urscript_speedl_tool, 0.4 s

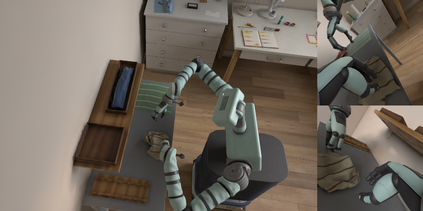R 48 1205 713, -7 98 -20, -81 -17 -56, 30, tips 13 18 105, 17 61 105, 3 60 105. L 85 1252 531, 0 100 0, 15 0 -99, 11, tips 12 -26 104, 19 -49 106, 2 -51 106. Base. Camera 2111, 3 83 55, 100 -4 0

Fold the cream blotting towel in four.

speedl(in_tool([0.000, 0.000, 0.000, 0.00, 0.00, 0.00]), a=5) # right
rq_move(160) # right
set_thumb([0.000, 0.000, 0.000]) # right
set_index([0.000, 0.000, 0.000]) # right
set_middle([0.000, 0.000, 0.000]) # right
speedl(in_tool([0.012, 0.043, 0.058, -0.17, -0.01, 0.01]), a=5) # left
rq_move(173) # left
set_thumb([0.000, 0.000, 0.000]) # left
set_index([-0.003, -0.002, -0.002]) # left
set_middle([0.002, -0.003, 0.001]) # left
set_base([0.000, 0.000, 0.000])
